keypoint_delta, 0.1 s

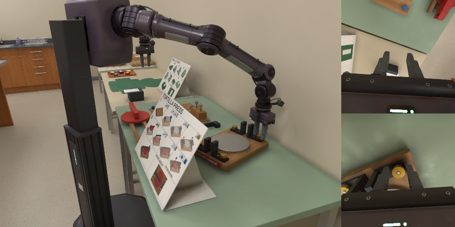R 392 516 1014, -1 100 0, 37 0 -93, 35. L -168 297 1622, -1 100 0, -83 -1 -56, 35. Base. Camera 1396, -1 37 93, 100 2 0

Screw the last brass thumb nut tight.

R500500499477500484522500516 L500500500 B500500500
